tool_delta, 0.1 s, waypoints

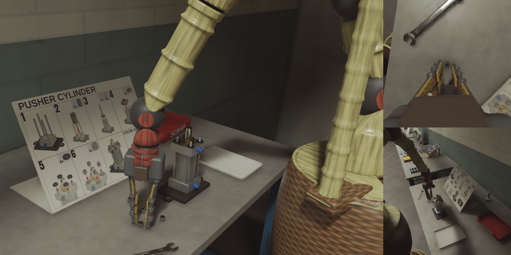R -71 618 914, 0 100 0, -99 0 11, 23. Base. Camera 641, 3 37 93, 100 -9 0

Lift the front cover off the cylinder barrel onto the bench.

R500500495500500503500 B500500500
